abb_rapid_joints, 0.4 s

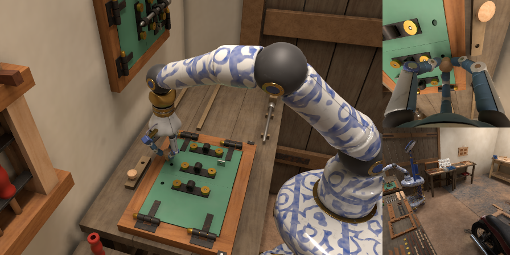R joints -29 41 -44 90 31 62 18, 565 -2 884, -1 0 -100, 76 -65 -1, 23, tips 0 -20 146, 17 9 146, -17 10 146. Torso joints 463. Base. Camera 273 645 1557, 24 -73 -64, -95 -30 -1
MoveAbsJ [-29.3,41.0,-44.1,89.9,31.2,62.4,17.5], vmax, fine, tool0;
g_MoveTo 22.8;
Set_thumb [0.0,-19.7,146.2];
Set_index [16.5,9.3,146.3];
Set_middle [-16.9,9.6,146.0];
Set_torso [462.6];
Set_base [0.0,0.0,0.0];

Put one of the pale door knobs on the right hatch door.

MoveAbsJ [-29.9,40.3,-44.2,92.3,30.8,61.2,17.2], vmax, fine, tool0;
g_MoveTo 8.1;
Set_thumb [0.0,-8.9,141.6];
Set_index [3.4,2.0,139.4];
Set_middle [-4.3,2.6,139.7];
Set_base [0.0,-0.1,0.0];
